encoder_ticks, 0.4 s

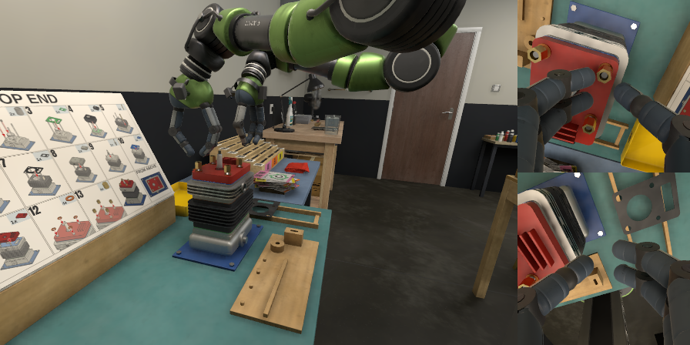R joints 4 10 94 40 -96 103, 537 -185 243, 0 0 -100, -18 -98 0, 16, tips 0 -17 146, 12 16 147, -12 16 147. L joints -30 23 75 -25 -76 -136, 582 -17 238, -12 3 -99, 96 25 -11, 16, tips 0 17 146, 12 -16 146, -12 -16 147. Torso joints 844. Base. Camera 252 468 354, 35 -90 -27, -93 -37 4
2096,2157,3120,2502,953,3225,16,0,-17,146,12,16,147,-12,16,147,1711,2312,2903,1758,1187,503,16,0,17,146,12,-16,146,-12,-16,147,844,0,0,2048

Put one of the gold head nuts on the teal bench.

2096,2157,3120,2502,953,3225,16,0,-18,146,12,15,146,-12,15,146,1720,2295,2896,1832,1270,351,16,0,18,145,12,-16,146,-12,-16,147,844,0,0,2048
